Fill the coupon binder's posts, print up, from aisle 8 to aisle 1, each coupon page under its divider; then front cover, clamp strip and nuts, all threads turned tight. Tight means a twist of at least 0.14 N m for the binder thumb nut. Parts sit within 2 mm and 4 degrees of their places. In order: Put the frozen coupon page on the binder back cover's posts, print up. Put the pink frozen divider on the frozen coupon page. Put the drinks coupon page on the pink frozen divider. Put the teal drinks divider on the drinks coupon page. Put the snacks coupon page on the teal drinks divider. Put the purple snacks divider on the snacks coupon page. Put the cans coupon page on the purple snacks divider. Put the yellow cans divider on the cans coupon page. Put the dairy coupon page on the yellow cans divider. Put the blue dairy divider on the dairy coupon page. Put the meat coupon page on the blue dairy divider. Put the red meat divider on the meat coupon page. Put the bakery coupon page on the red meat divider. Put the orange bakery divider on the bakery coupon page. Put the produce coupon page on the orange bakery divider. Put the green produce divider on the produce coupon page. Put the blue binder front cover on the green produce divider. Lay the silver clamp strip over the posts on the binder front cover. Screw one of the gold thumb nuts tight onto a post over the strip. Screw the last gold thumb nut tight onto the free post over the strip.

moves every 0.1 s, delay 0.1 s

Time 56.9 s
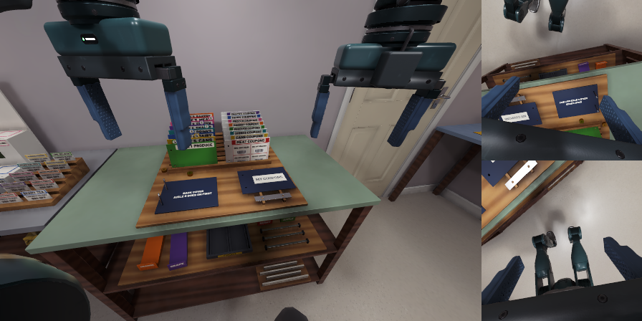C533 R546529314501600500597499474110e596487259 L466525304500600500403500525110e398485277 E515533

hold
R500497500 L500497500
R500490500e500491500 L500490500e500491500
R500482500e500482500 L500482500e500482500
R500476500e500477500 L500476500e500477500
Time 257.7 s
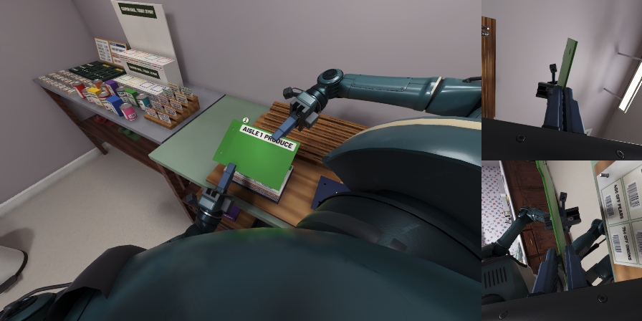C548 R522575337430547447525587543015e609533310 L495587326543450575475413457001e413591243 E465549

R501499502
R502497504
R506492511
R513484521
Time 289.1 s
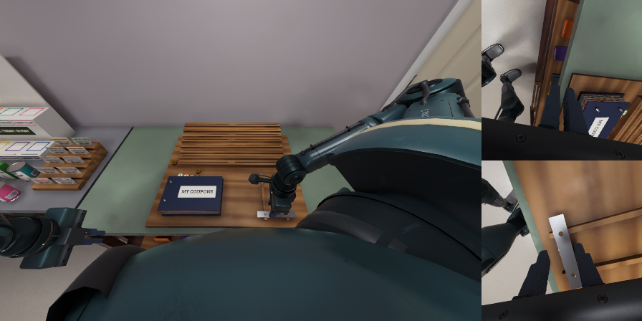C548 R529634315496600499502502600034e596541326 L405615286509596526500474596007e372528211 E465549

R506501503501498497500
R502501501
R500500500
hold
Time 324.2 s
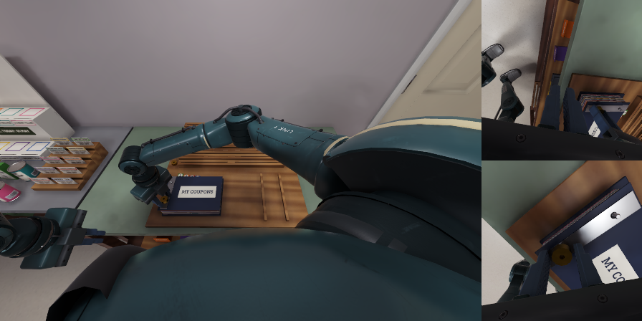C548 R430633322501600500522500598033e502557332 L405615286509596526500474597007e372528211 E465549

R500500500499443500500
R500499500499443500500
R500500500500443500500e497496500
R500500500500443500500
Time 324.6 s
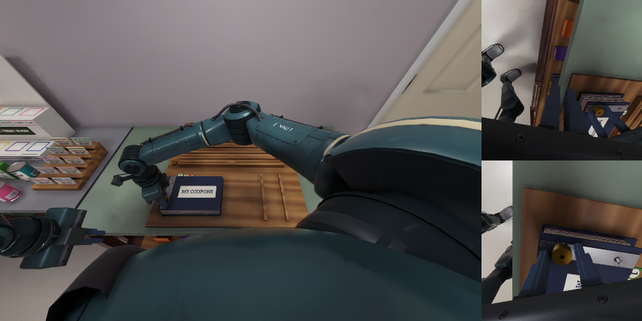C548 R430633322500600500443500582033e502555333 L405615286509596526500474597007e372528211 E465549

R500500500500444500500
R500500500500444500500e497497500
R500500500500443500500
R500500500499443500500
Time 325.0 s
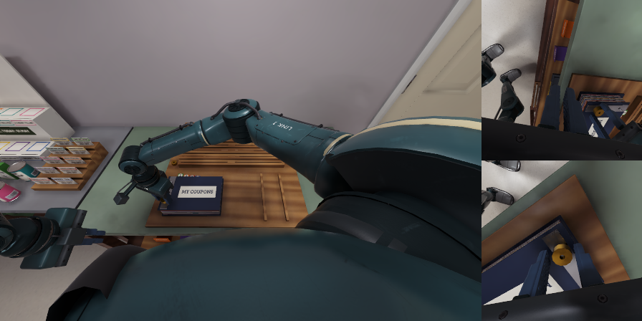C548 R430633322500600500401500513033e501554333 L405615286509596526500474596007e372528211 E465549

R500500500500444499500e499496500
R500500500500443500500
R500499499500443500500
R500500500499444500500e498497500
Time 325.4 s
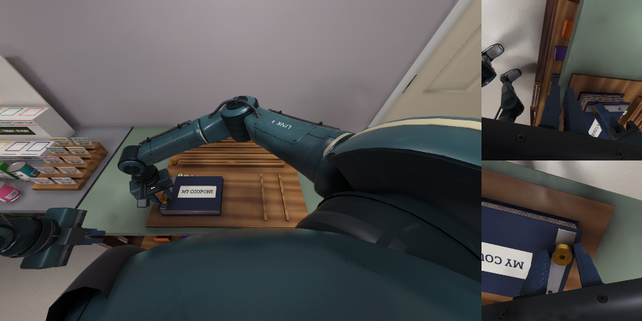C548 R430633322500600500423500436033e501553333 L405615286509596526500474597007e372528211 E465549

R500500500499443500500
R500500500500447500500
R500500500500466500500
R500500501500487500500
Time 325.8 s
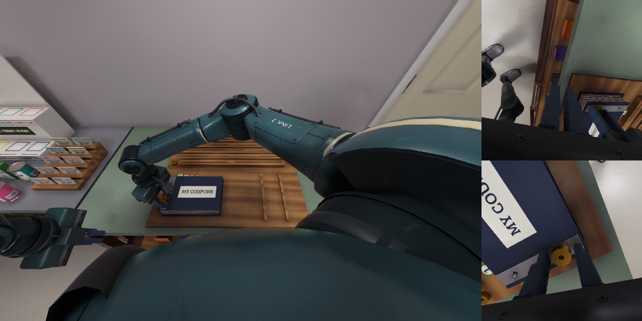C548 R430633322500600500489500401033e501552333 L405615286509596526500474596007e372528211 E465549

hold
R500500500
R500500500500501500486
hold
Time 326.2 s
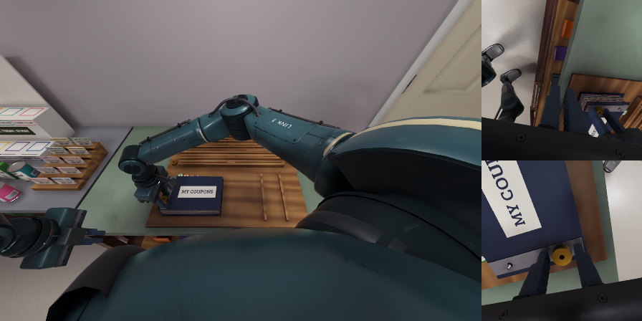C548 R430633322500600500494500400032e501552333 L405615286509596526500474596007e372528211 E465549

R500500500500506500500
R500500500500525500500e499498500
R500500500500545500500
R500500500501554500492
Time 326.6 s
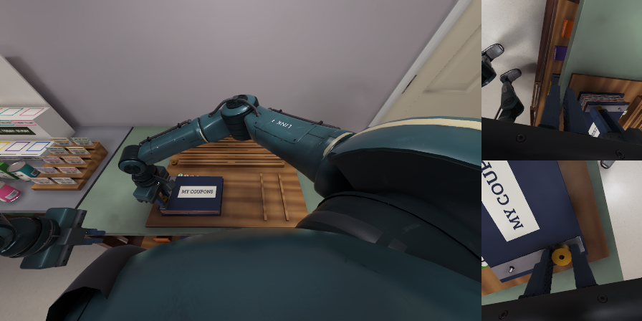C548 R430633322500600500470500405025e501552333 L405615286509596526500474596007e372528211 E465549

R500500500501556500500e501501500
R500500500500557500500
R500500500500557500500
R500500500500557500500e499503499
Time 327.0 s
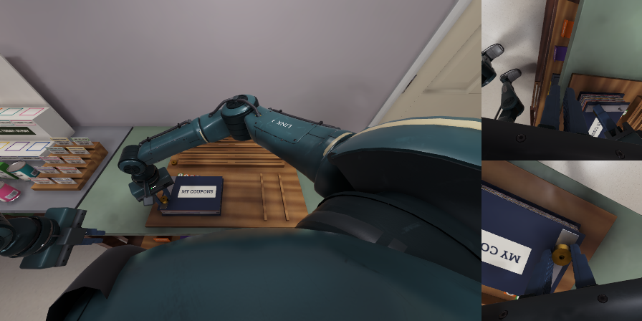C548 R430633322500600500410500456025e501553333 L405615286509596526500474596007e372528211 E465549

R500500500500557500500
R500500500501557500500
R501500500501557500500e500503500
R501500500500557500500
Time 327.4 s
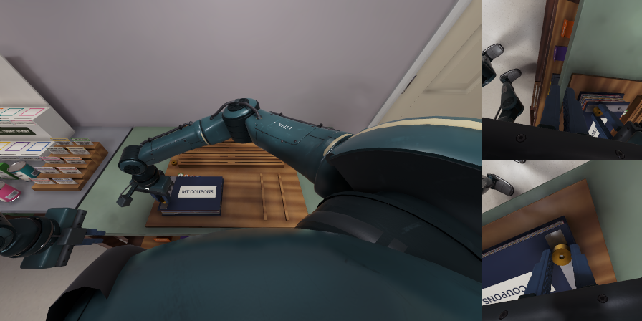C548 R430633322500600501407500537025e501555333 L405615286509596526500474596007e372528211 E465549

R501500500500557500500
R501500500500557500500e501502500
R501500500500556500500
R501500500500556500500
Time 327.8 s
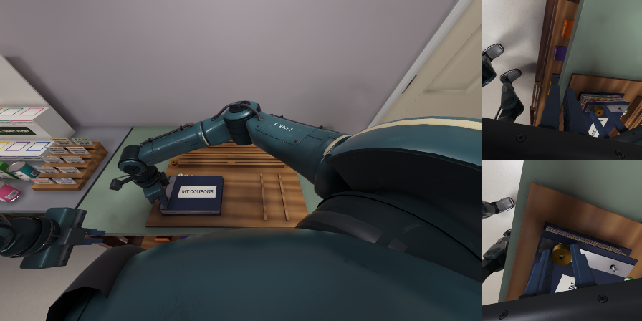C548 R430633322500600500464500593025e502556332 L405615286509596526500474596007e372528211 E465549

R501500500500557500500
R500501500500557500500e500503499
R500501500500557500504
R500500500501557500504
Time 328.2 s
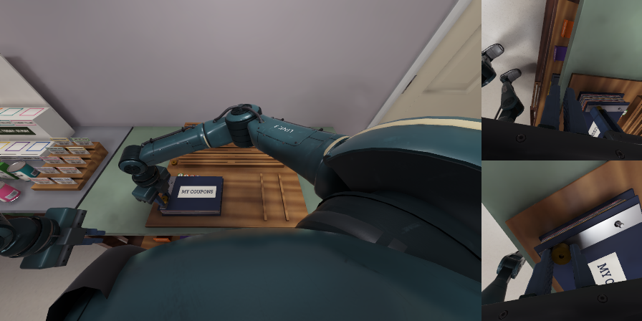C548 R430633322500600500544500590024e502558332 L405615286509596526500474596007e372528211 E465549

R500500500501557500500
R500501500501556500500e500503499
R500501500500557500500
R500501501500557500500
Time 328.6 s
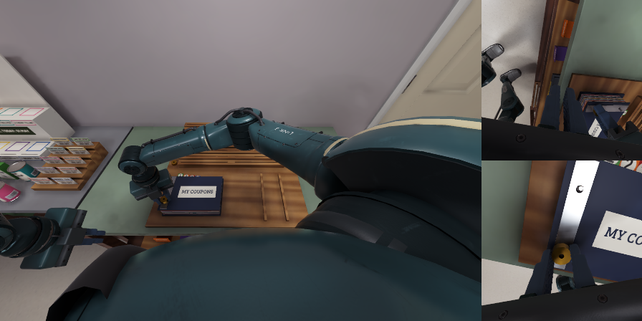C548 R430633322500600500596500528024e503560332 L405615286509596526500474596007e372528211 E465549

R500501501501557500500
R500501501501556500500e501504499
R501501501501557500500
R501501501501557500500
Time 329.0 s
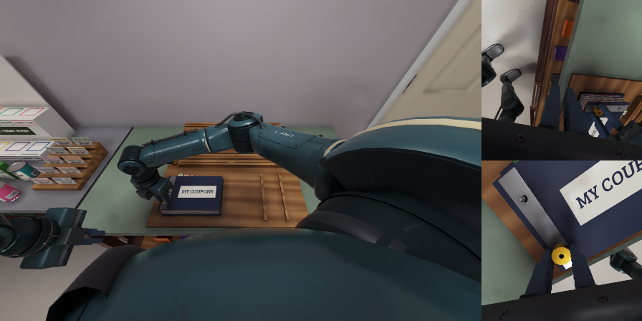C548 R430633322500600500586500448023e503562331 L405615286509596526500474596007e372528211 E465549

R501501500501553500500
R501501500500534500500
R501501500500513500500
hold
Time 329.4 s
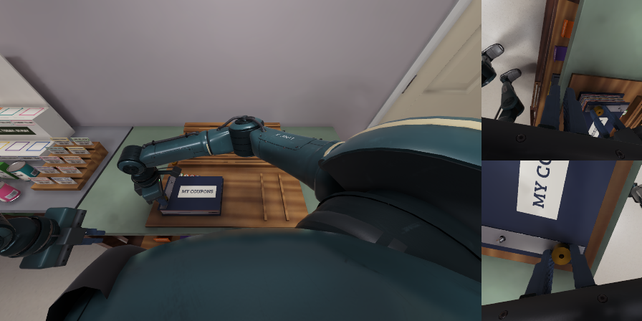C548 R430633322500600500540500409024e504565330 L405615286509596526500474596007e372528211 E465549

hold
R501500500500476500510e499494502
R501500500500453500500
R501500500500443500500
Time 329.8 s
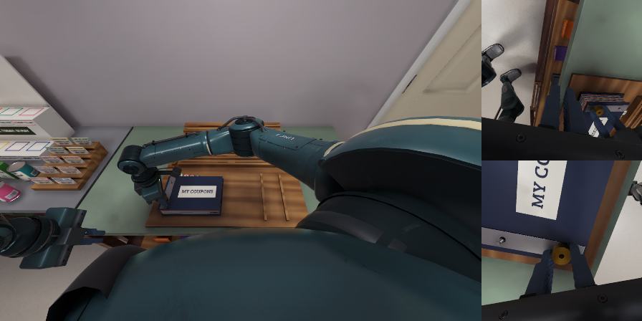C548 R430633322500600500559500419029e504563331 L405615286509596526500474596007e372528211 E465549

R500500499500443500500e498491503
R500500500500443500500
R500499500499443499500
R500500500499443499500
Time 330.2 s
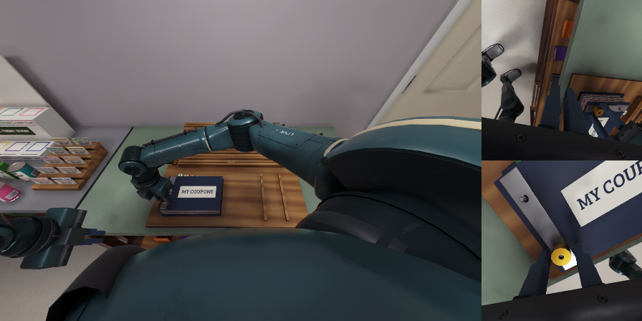C548 R430633322500600501599500489033e503560332 L405615286509596526500474597007e372528211 E465549

R499500500500443500500e498493501
R500500500500443500500
R500499500500443500500
R500500500499443500500
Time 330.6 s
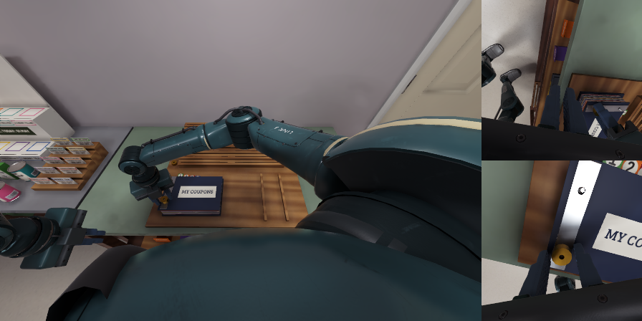C548 R430633322500600501568500573033e503559332 L405615286509596526500474596007e372528211 E465549

R500500500499443500500e497495501
R500500500500443499500
R500500500500443500500
R500500500500443500500e498495501
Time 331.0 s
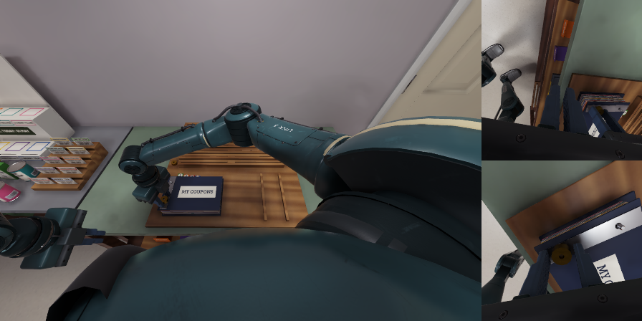C548 R430633322500600500502500600033e502557332 L405615286509596526500474597007e372528211 E465549

R500500500500443500500
R500499500500443500500
R500500500499443499500e497496499
R500500500500443499500
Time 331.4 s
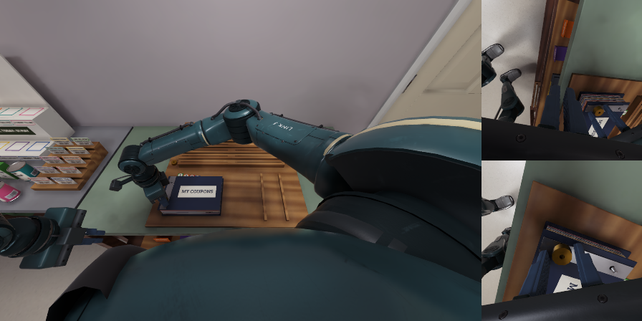C548 R430633322500600500428500569033e502555333 L405615286509596526500474596007e372528211 E465549

R500500499500443500500
R500500500499443500500e500495501
R500500501499443500500
R500499500500443500500
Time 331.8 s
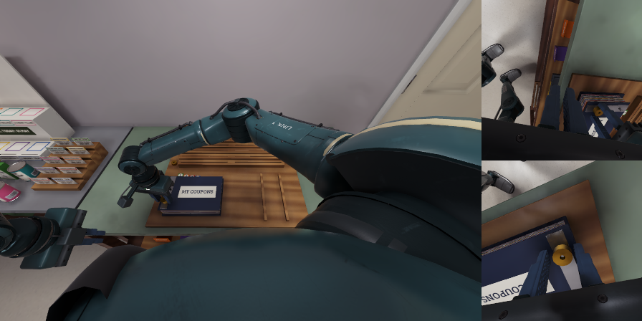C548 R430633322501600500400501493033e501553333 L405615286509596526500474597007e372528211 E465549

R500500499500443500500
R500500500500443500500e498496500
R500500500499443500500
R500500500499443500500
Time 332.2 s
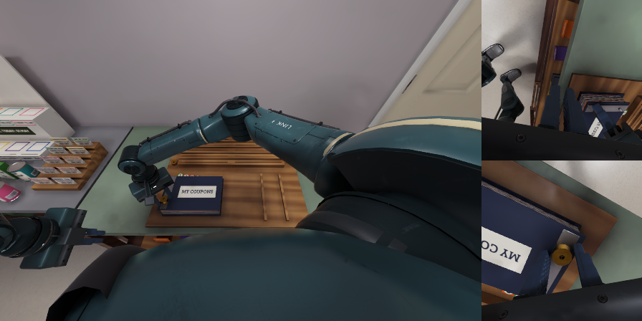C548 R430633322500600500447501415033e501552333 L405615286509596526500474596007e372528211 E465549

R500500500500447500500
R500500500500466500500
R500500500500487500500
Re498496500
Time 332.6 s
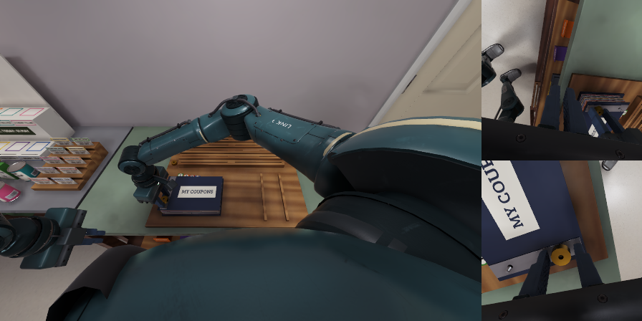C548 R430633322500600500494500400033e501552333 L405615286509596526500474596007e372528211 E465549

hold
hold
R500500500500501500481
R500500501500506500500
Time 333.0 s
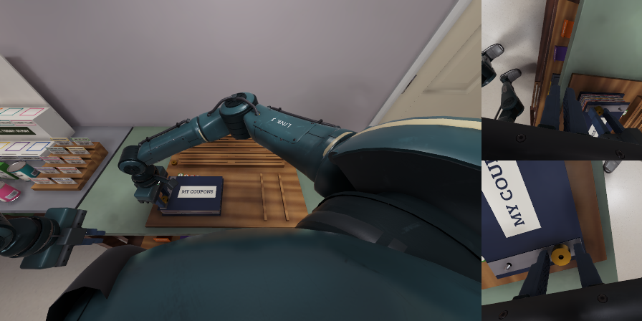C548 R430633322500600500495500400032e500551333 L405615286509596526500474596007e372528211 E465549

R500500501500523500500
R500500500500542500500
R500500500500552500500
R500500500500553500500e500501500
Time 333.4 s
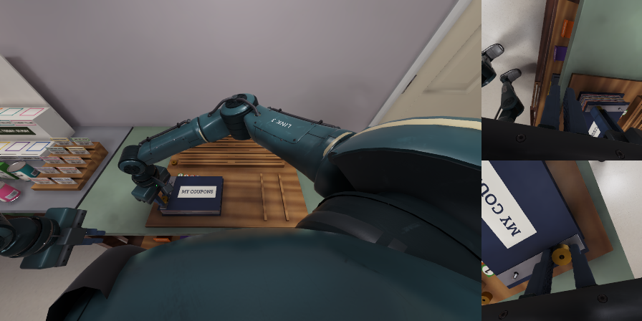C548 R430633322500600500455500411024e501553333 L405615286509596526500474596007e372528211 E465549

R500500500501553500500
R500500500501553500500
R500500500500553500500
R500500500500553500500e501500500
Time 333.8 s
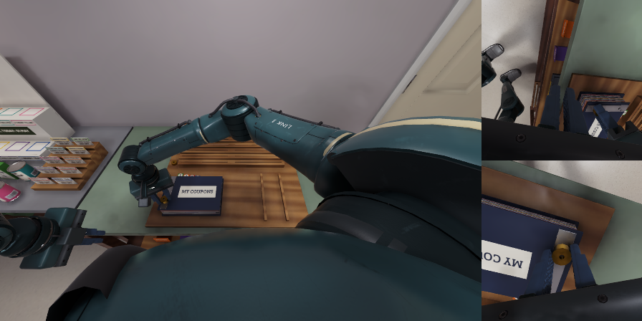C548 R430633322500600500405500468024e501554333 L405615286509596526500474596007e372528211 E465549

R500500500501553500500
R500500500501553500500
R500500499500553500500
R500500499500554500500e502502500
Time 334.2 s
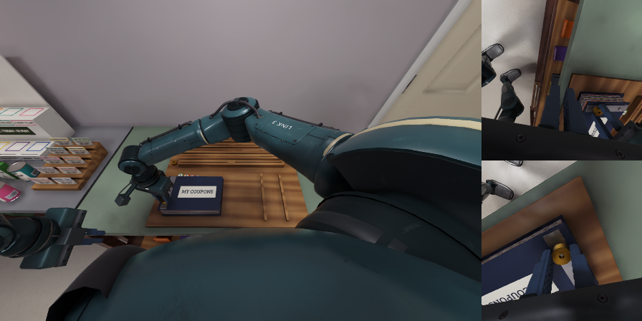C548 R430633322500600500410500543023e501555332 L405615286509596526500474596007e372528211 E465549

R500500499500553500500
R500500499500553500500
R500500499500554500500
R500500500501554500500e502501500
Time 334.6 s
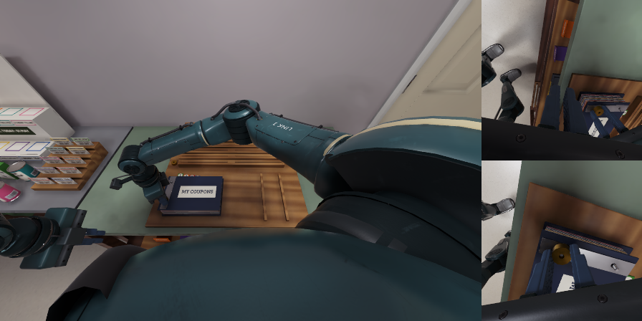C548 R430633322501600500475500597023e502556332 L405615286509596526500474597007e372528211 E465549

R500500500501553500500
R500500500501553500500
R500500500501553500500
R500500500501553500500e501504499
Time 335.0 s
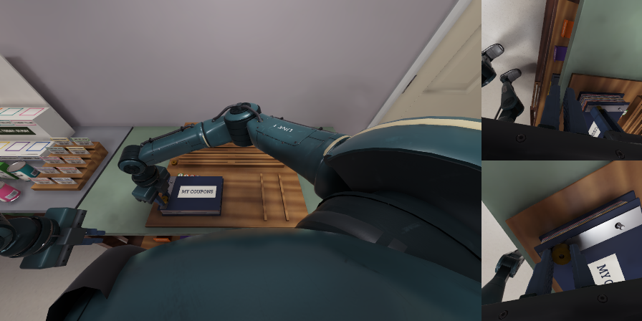C548 R430633322500600500542500591023e502558332 L405615286509596526500474597007e372528211 E465549

R500501500501553500500
R500501500501554500500e500503499
R500501500501554500500
R500501500501553500500
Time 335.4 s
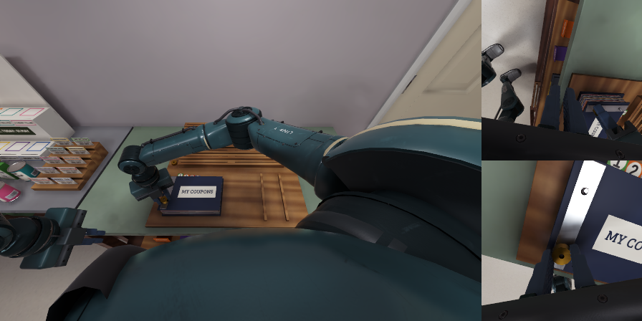C548 R430633322500600500594500535023e503560332 L405615286509596526500474596007e372528211 E465549

R500501500501553500500e502504499
R500501500500551500500
R500501500500542500500
R500501500501532500500
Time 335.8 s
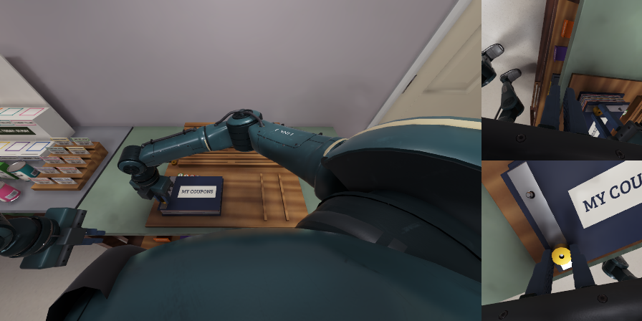C548 R430633322501600500593499463023e503562331 L405615286509596526500474596007e372528211 E465549

R500501500501526500500
R500501500500525500500
R501501500500525501500e502501501
R501501500500525500500
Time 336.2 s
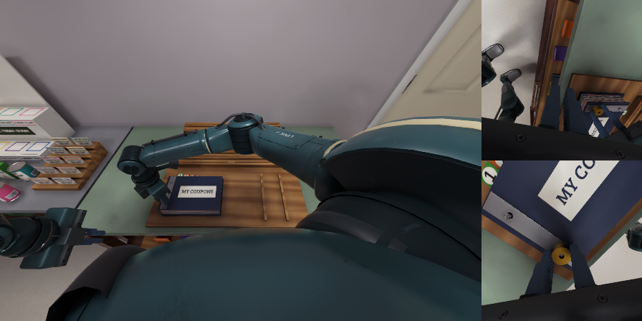C548 R430633322500600500568500427023e504563331 L405615286509596526500474596007e372528211 E465549

R501501500500524500500
R501501500501523500500
R501501500500515500500
hold
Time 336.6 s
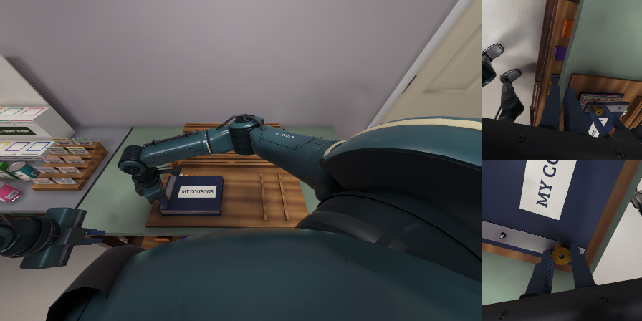C548 R430633322500600500544500410023e504564331 L405615286509596526500474596007e372528211 E465549

hold
R501501500500478500510
R501501500500457499500e498493502
R500500500500447500500
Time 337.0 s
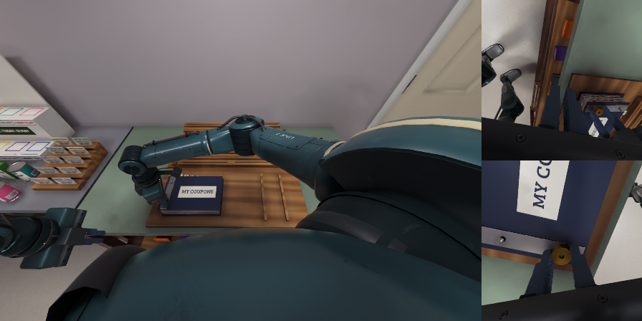C548 R430633322500600500567500426033e504563331 L405615286509596526500474597007e372528211 E465549

R499499500500447500500
R500499500499448500500
R500499500499448500500e498492502
R500500501500447500500
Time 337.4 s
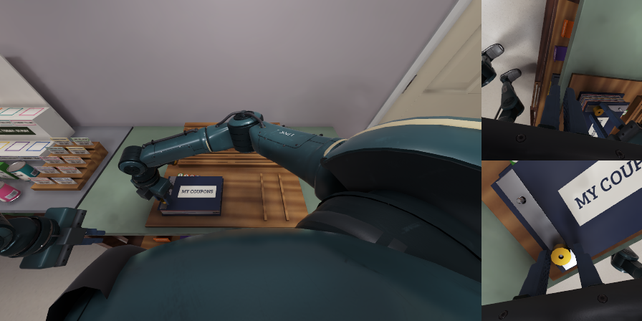C548 R430633322500600500599500483033e503560332 L405615286509596526500474596007e372528211 E465549

R500500500500447500500
R500500500500448499500
R500500500500448499500e497495500
R500500500500447500500
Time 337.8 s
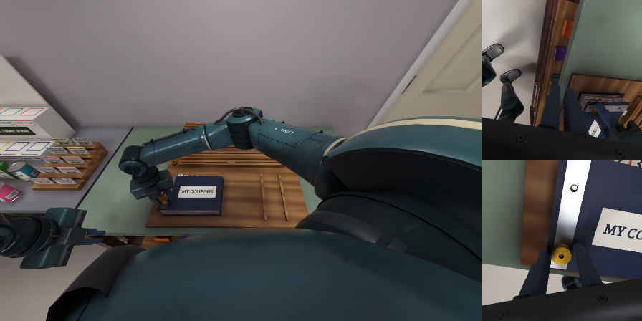C548 R430633322500600501583499556033e503559332 L405615286509596526500474596007e372528211 E465549

R500500500499451500500
R500500500499468500500
R499500500500488500500
hold
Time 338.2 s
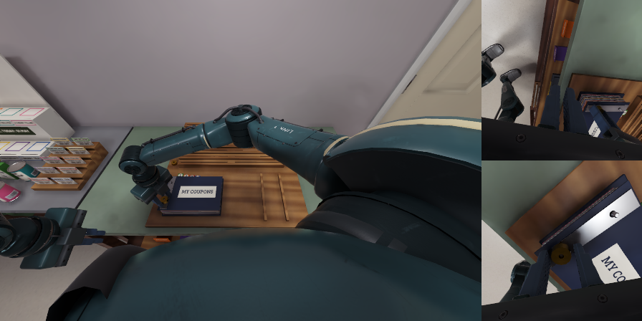C548 R430633322500600500539500592033e503558332 L405615286509596526500474596007e372528211 E465549

R500500500
R500500500500500500482e499496501
R500500500500501500500
R500499500500504500500
